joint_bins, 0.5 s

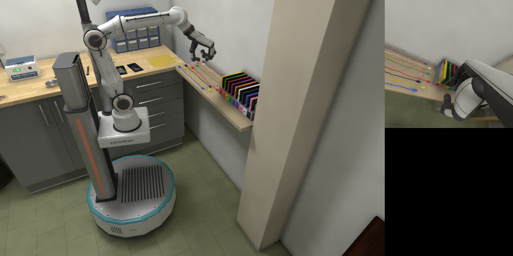R joints -7 -17 104 -23 66 -10, 534 64 1133, 0 0 -100, 100 0 0, 13, tips 24 42 154, 24 91 157, 9 62 105, -14 57 94, -30 55 85. Torso joints 394. Base. Camera 232 -1282 1728, 14 78 -61, 98 -18 -1

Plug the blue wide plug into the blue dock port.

120 127 133 126 124 136 26 128 128 128 128 128 128 128 128 128 128 128 128 128 128 128 128 128 128 128
